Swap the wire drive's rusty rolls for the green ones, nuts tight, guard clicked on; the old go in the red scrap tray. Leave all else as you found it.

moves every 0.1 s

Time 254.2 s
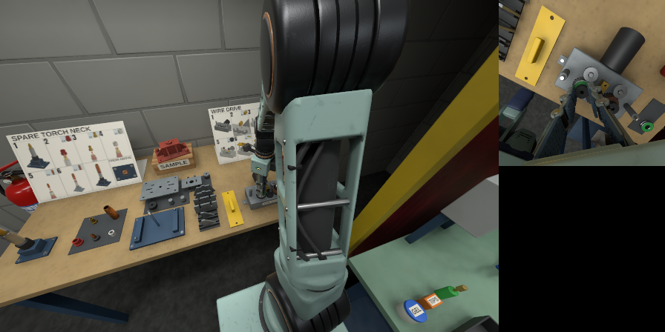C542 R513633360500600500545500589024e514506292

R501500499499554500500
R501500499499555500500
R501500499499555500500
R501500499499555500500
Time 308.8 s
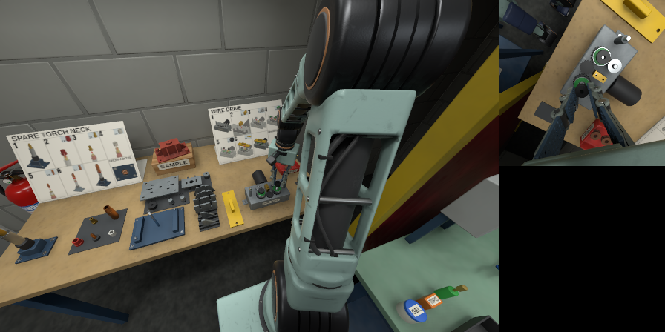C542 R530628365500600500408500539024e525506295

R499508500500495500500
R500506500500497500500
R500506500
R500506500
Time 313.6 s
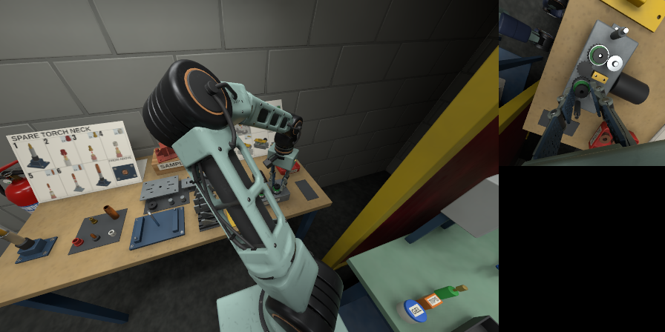C542 R530632365500600500414500551032e479524305

R500500500500466500500
R500500500500451500500
R500500500500446500500
R500499500500445500500
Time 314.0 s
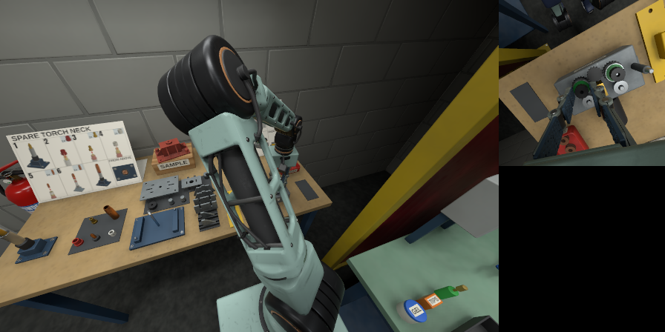C542 R530633365500600500402500481032e487518303

R500499500500445500500
R500500501501445500500
R500500501501446500500e519491496
R500500500500446500500
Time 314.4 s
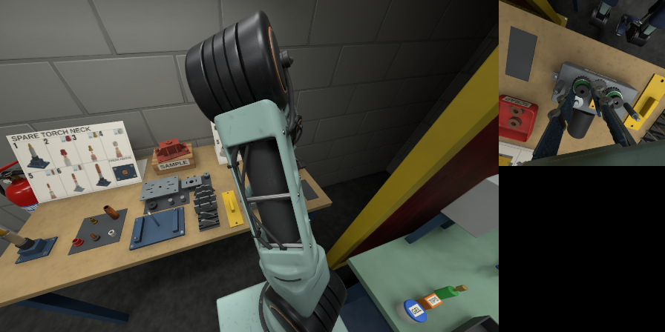C542 R530633365500600500448500414032e497513301

R500500500500446499500
R501499500500446500500
R500499499500446500500
R500500500501446500500
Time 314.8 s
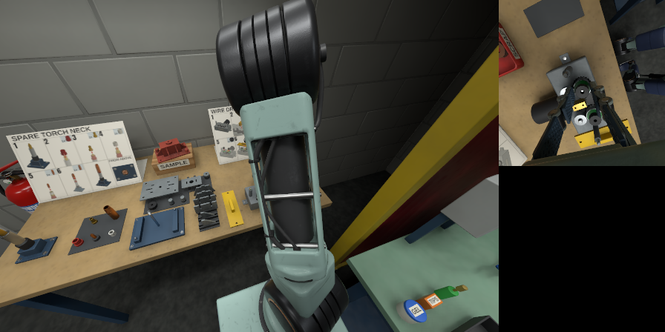C542 R530632365500600500528500404032e505510299

R500500500500445500500
R500500500500446500500
R500500500500446500500
R500500500500446500500
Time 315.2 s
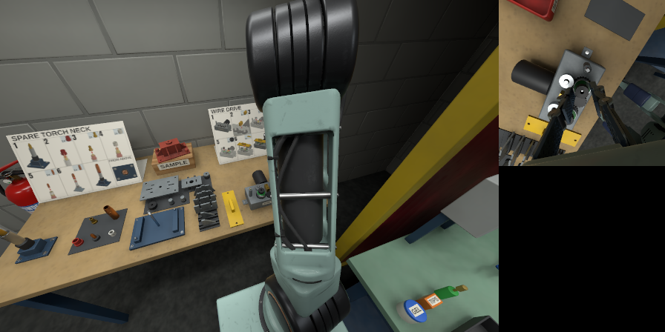C542 R530632365500600500590500456032e511509298

R500500500500446500500
R500500500500446500500
R500500500500445500500
R500500500501445500500
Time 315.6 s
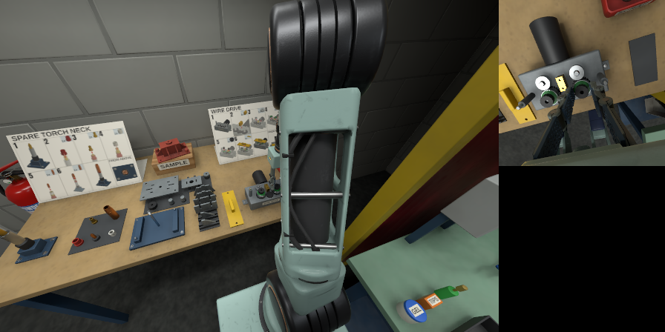C542 R530633365500600500593500536032e516508298

R500500500501446500500
R500500499500446499500
R500500500500446499500e504500500
R500500500500445500500
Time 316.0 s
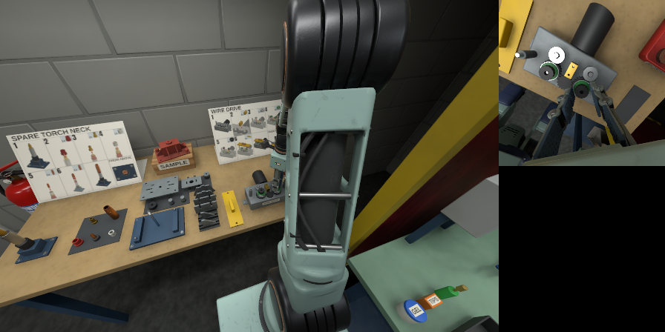C542 R530633365500600500538500593032e519508297

R500500500500445500500
R501500500500445500500
R500500500500446500500
R500500500501446500500
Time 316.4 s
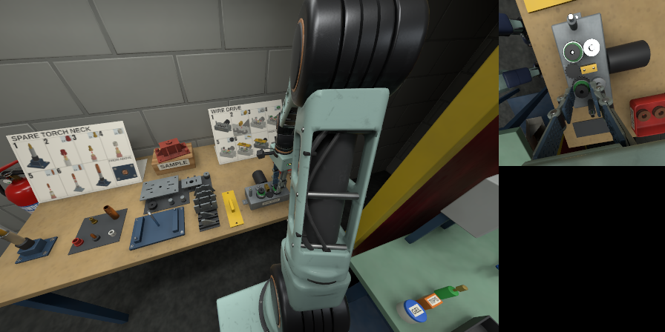C542 R530633365500600500457500590032e522507297

R500500500501446500500
R500500500500445500500
R500500500500445499500
R500500500500459500500
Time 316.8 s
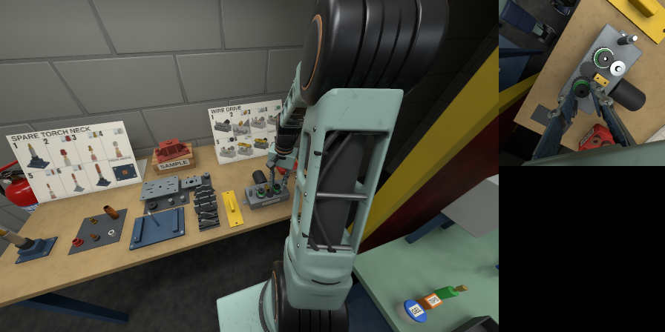C542 R530633365500600500405500531032e525507297

R500500500500480500500
R500500500500495500500
hold
hold
R500500500500500500468
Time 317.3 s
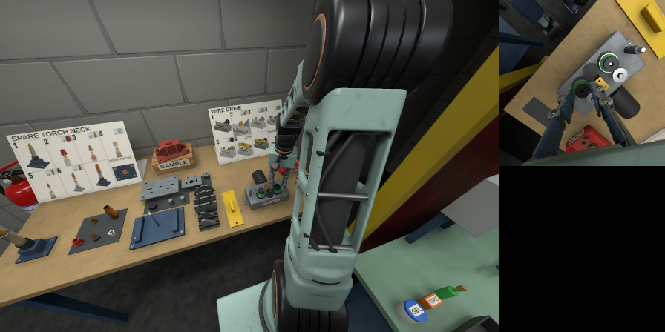C542 R530632365500600500402500522032e526507297

hold
hold
hold
hold
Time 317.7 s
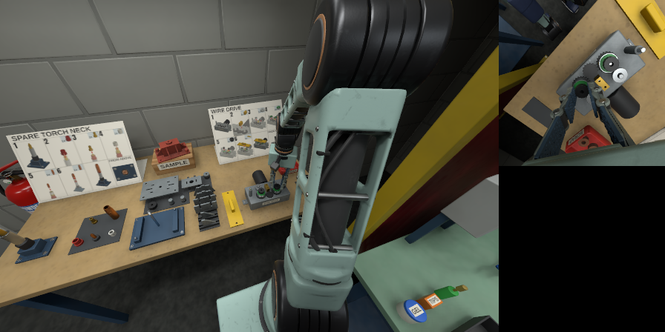C542 R530632365500600500402500522025e526507297

hold
R500500500500513500500
R500500500500535500500
R500500500500549500500
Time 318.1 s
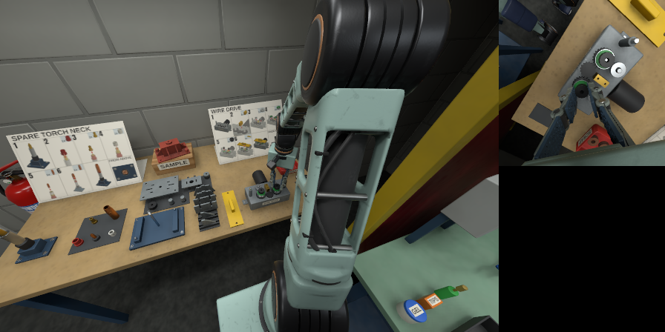C542 R530632365500600500410500545024e525507297

R500500500500554500500
R500500500500555500500e490500501
R500500500500555500500
R500500500500554501500
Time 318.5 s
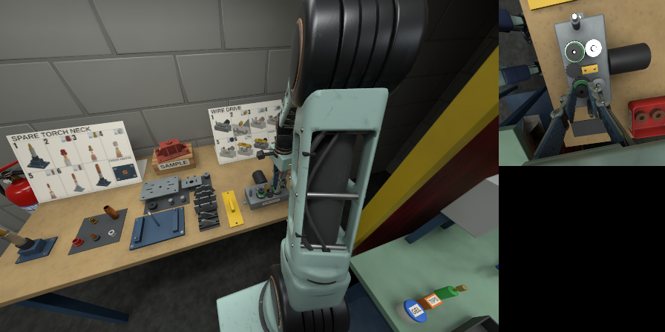C542 R530633365500600500472500596024e521507297

R500500500500554501500
R500500500500555500500
R500500500500555500500
R500500501500554500500
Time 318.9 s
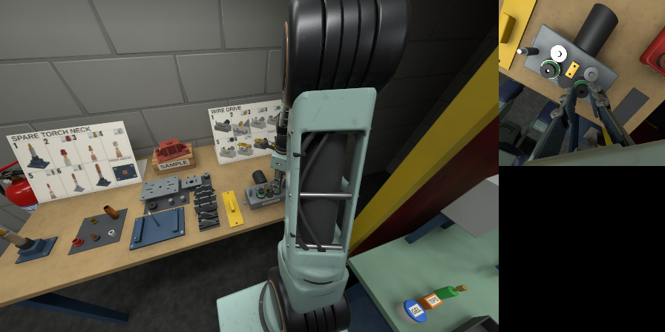C542 R530633365500600500551500586024e519508298

R500500501500555500500
R500500501500554500500
R500500501500555501500
R500500501500555501500e488502501
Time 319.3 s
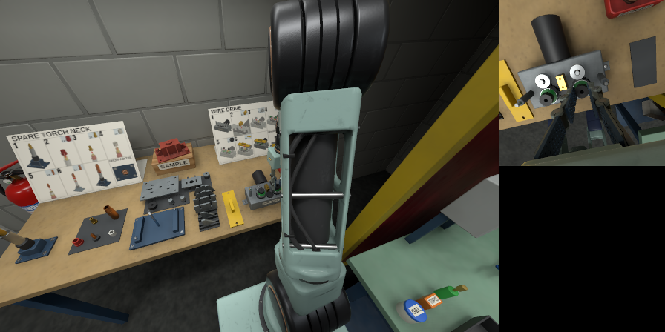C542 R530633365500600500598500520024e515508298

R500500501500554501500
R500500501500554501500
R500500501500555501500
R500500501500556501500
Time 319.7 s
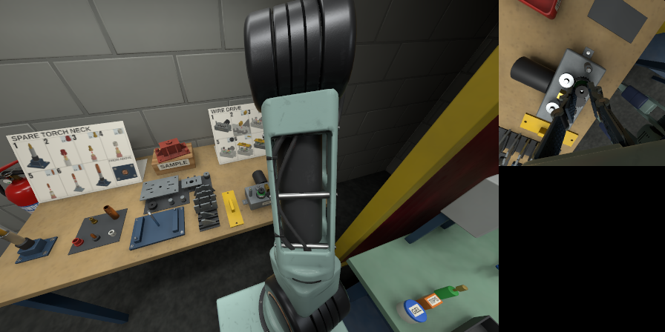C542 R530633365500600500582500442024e510509299

R500500501500555500500
R500500501500554500500
R500500501500554500500
R500500501500554500500e483505502
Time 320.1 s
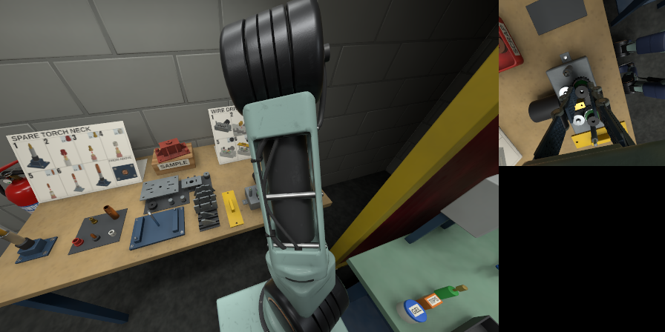C542 R530633365500600500522500402024e505510299

R500500501500554500500
R500500501500555500500
R500500501500556500500
R500500501500555500500e476509504
